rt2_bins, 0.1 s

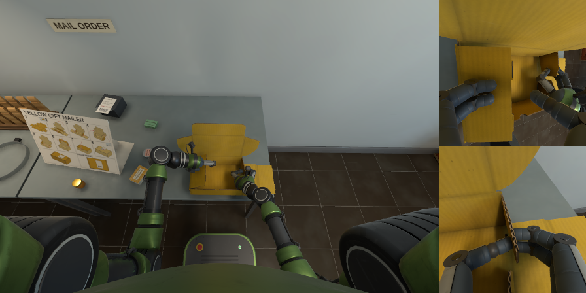R 475 -119 34, 80 -6 -60, -7 -100 1, 0, tips 0 -7 125, 12 6 128, -12 7 131. L 449 63 130, 22 -42 -88, -11 -91 40, 48, tips 0 33 130, 12 -31 130, -12 -33 130. Base. Head 0 60. Camera 94 1 925, 50 0 -87, 0 -100 0

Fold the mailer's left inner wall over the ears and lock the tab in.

0 128 128 128 128 128 128 255 128 128 128 128 128 128 128 128 128 128 125 122 128 128 128 160 128 128 128 128 127 129 128 128 128 128 128 128 128 128
